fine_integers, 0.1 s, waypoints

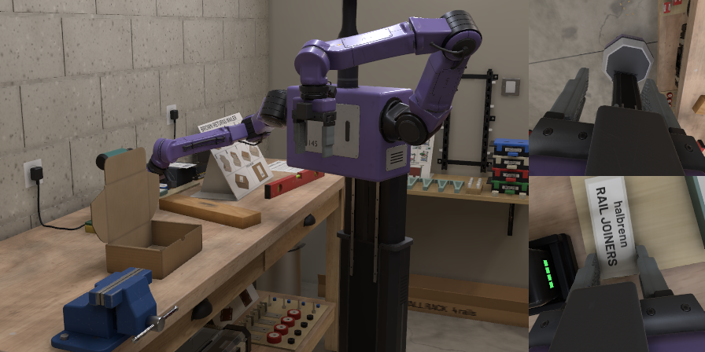R 268 -709 915, 15 -54 -83, -96 -27 0, 49. L 419 170 1205, 0 0 -100, 0 -100 0, 70. Base. Camera 1639 1136 1487, -72 -66 -22, -68 74 0
26847,-70924,91472,21588,-16366,6548,4913,41881,16959,120516,-31372,-15,-11,7003,0,0,0

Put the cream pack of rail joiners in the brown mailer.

26229,-69358,93779,21633,-16285,6532,3916,41851,17085,120512,-31392,-1,-98,7003,-14,0,-5
